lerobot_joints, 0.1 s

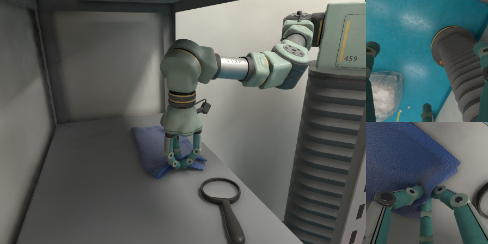R joints 75 -5 67 54 68 120 49, 604 -403 974, -7 -7 -100, 71 70 -10, 5, tips 0 -15 146, 8 4 148, -8 3 147. L joints 112 36 -96 116 -106 108 -45, 419 142 1151, 0 0 -100, 0 -100 0, 142, tips 0 82 147, 71 -41 147, -71 -41 147. Torso joints 448. Camera 1093 -154 1275, -84 -42 -34, -44 90 0
{"right_j1.pos": 75.0, "right_j2.pos": -4.9, "right_j3.pos": 67.5, "right_j4.pos": 53.8, "right_j5.pos": 68.3, "right_j6.pos": 120.3, "right_j7.pos": 49.2, "right_grip.pos": 4, "right_thumb_x.pos": 0.0, "right_thumb_y.pos": -14.5, "right_thumb_z.pos": 146.1, "right_index_x.pos": 8.1, "right_index_y.pos": 3.6, "right_index_z.pos": 147.7, "right_middle_x.pos": -8.1, "right_middle_y.pos": 2.8, "right_middle_z.pos": 147.1, "left_j1.pos": 111.6, "left_j2.pos": 36.4, "left_j3.pos": -95.6, "left_j4.pos": 116.4, "left_j5.pos": -105.9, "left_j6.pos": 107.9, "left_j7.pos": -45.4, "left_grip.pos": 100, "left_thumb_x.pos": 0.0, "left_thumb_y.pos": 82.0, "left_thumb_z.pos": 146.6, "left_index_x.pos": 71.1, "left_index_y.pos": -41.0, "left_index_z.pos": 146.5, "left_middle_x.pos": -71.1, "left_middle_y.pos": -41.0, "left_middle_z.pos": 146.5, "t1.pos": 448.0}

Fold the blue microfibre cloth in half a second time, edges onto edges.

{"right_j1.pos": 77.5, "right_j2.pos": -5.5, "right_j3.pos": 68.4, "right_j4.pos": 57.6, "right_j5.pos": 63.4, "right_j6.pos": 123.5, "right_j7.pos": 43.6, "right_grip.pos": 2, "right_thumb_x.pos": 0.0, "right_thumb_y.pos": -1.8, "right_thumb_z.pos": 140.1, "right_index_x.pos": -12.2, "right_index_y.pos": -7.0, "right_index_z.pos": 134.7, "right_middle_x.pos": 10.0, "right_middle_y.pos": -6.1, "right_middle_z.pos": 135.1, "left_j1.pos": 111.6, "left_j2.pos": 36.5, "left_j3.pos": -95.6, "left_j4.pos": 116.5, "left_j5.pos": -105.8, "left_j6.pos": 107.9, "left_j7.pos": -45.3, "left_grip.pos": 100, "left_thumb_x.pos": 0.0, "left_thumb_y.pos": 82.0, "left_thumb_z.pos": 146.6, "left_index_x.pos": 71.1, "left_index_y.pos": -41.0, "left_index_z.pos": 146.5, "left_middle_x.pos": -71.1, "left_middle_y.pos": -41.0, "left_middle_z.pos": 146.5, "t1.pos": 448.1}
